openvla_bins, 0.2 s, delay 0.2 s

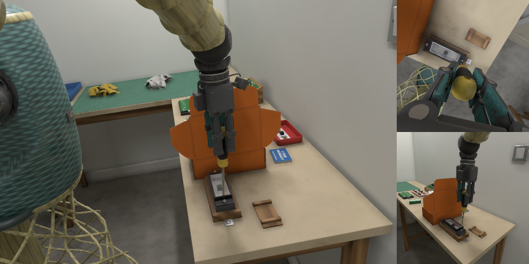R 53 24 720, 12 89 43, 27 39 -88, 31. Camera 549, -12 -90 -42

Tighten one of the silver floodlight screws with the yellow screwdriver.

128 130 128 130 143 135 49
